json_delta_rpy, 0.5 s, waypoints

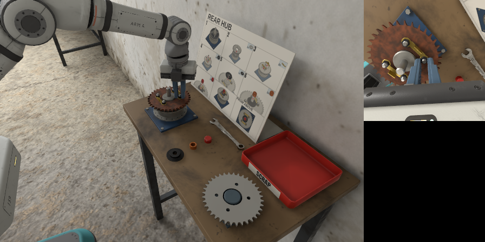R 737 107 97, 0 0 -100, 86 -51 0, 12. Base. Camera 498 -594 605, 25 72 -65, 93 -36 -4

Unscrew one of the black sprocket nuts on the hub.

{"arm": {"position": {"x": 5.1, "y": 0.1, "z": -0.2}, "rotation": {"roll": 0.0, "pitch": 0.1, "yaw": 67.5}, "grip": 0.08}, "base": {"forward": -0.1, "left": 0.0, "turn_left": 0.0}}
